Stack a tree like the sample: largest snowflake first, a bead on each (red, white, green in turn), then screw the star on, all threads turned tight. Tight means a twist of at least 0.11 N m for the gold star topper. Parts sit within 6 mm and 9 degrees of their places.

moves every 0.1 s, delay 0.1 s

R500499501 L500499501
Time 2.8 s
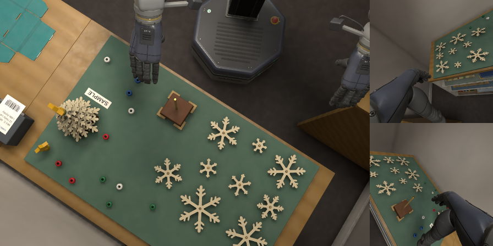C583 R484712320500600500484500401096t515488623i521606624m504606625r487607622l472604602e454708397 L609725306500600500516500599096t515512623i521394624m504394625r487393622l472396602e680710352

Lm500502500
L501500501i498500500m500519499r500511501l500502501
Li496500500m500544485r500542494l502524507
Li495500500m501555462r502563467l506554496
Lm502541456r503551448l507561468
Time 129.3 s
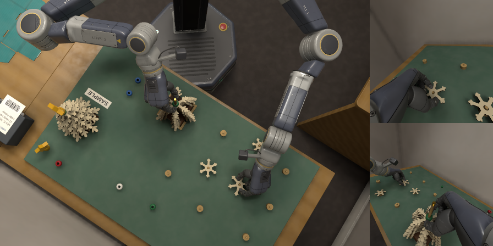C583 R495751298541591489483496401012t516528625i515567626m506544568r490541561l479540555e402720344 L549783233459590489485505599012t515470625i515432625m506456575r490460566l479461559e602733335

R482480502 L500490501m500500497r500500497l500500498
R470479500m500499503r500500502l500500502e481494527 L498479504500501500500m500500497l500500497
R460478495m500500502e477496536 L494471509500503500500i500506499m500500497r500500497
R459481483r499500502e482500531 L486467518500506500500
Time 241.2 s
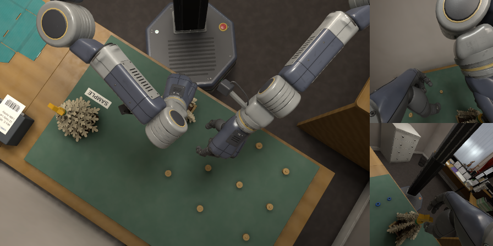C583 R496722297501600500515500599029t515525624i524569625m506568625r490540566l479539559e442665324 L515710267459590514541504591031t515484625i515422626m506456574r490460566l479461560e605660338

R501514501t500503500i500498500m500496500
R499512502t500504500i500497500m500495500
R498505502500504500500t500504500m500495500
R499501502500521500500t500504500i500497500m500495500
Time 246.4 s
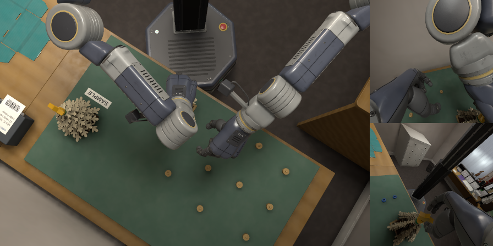C583 R497724297500600501505499600028t515525624i524569626m506568625r491540565l479539559e446665323 L516710267459590514541504591031t515484625i515422626m506456574r490460566l479461560e604660338

R499505502t500504500i500494500m500495500
R499501501t500505500i500494500m500494500
R499500501499503500500t500505500i500494500m500494500
R500499501499518500500t500504500i500494500m500495500e488503504
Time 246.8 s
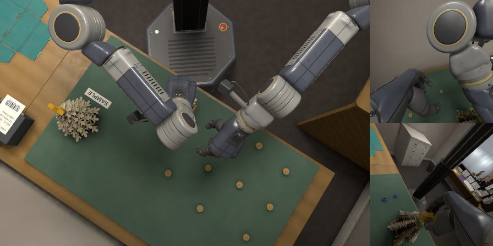C583 R496727297500600500505500600016t515530624i524561626m506561626r491540565l479539559e447666323 L515710267459590514541504591031t515484625i515422626m506456574r490460566l479461560e605660338

R500499501500535500500t500505500i500494500m500494500
R499500501500543499500t500505500i500494500m500499500e469515517
R498500501500544499500t500501500i500495500m500498499
R498500501500544500500t501512496i499495498m500493496r499501499l500500499
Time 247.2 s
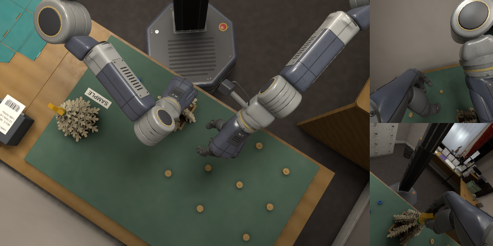C583 R497727297500600500554500584010t514532625i524555626m506560627r491540565l479539560e437670328 L515710267459590514541504591031t515484625i515422626m506456574r490460566l479461560e605660338

R499500501500544500500t504522491i498492495m499486493r500500498l500500497e471520529
R499500501500544500500t507531487i497490495m498482491r500500497l501500497
R499500501500541500500t509529488i498491496m498481491r500500497
R500499501500526500500i498492497r500500497l501501498
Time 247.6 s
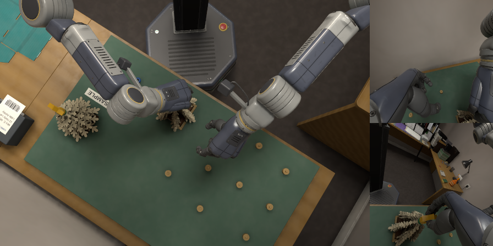C583 R496727297500600500594500533007t510534624i523551624m505561626r490540563l479539557e424679341 L515710267459590514541504591031t515484625i515422626m506456574r490460566l479461560e604660338

Rt513529488i499495497m500482491r500500497l500500498
R500500500t515529488i499496498m499480490r500500497l500500498
Rt516529488m498479490r500500497l500500498
hold
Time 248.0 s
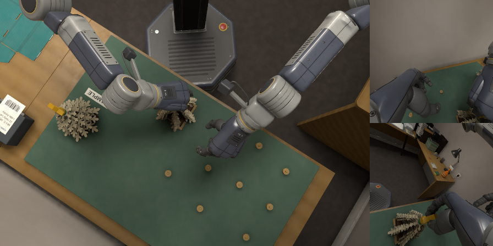C583 R496727297500600500598500519007t508534624i523550624m507562627r490540560l479540554e422683347 L515710267459590514541504591031t515484625i515422626m506456574r490460566l479461560e604660338

Rt517529488m500480491r500501498l500501498
Rt521531487i499499499m504481491l500501498
Rt516524492m502485493
Rt502507498i499497499m497494498l500500501
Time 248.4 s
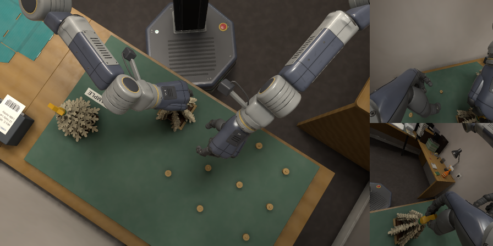C583 R496727297500600500598500520007t508534624i523549623m507562627r491541557l478541552e422683347 L515710267459590514541504591031t515484625i515422626m506456574r490460566l479461560e604660338

Rt496498500i500498499m496500500r500499501
Rt497497500i500500499m496501500
Rt499497500i500502500m497503500l500499501
Rt501496499i501504500m498504499
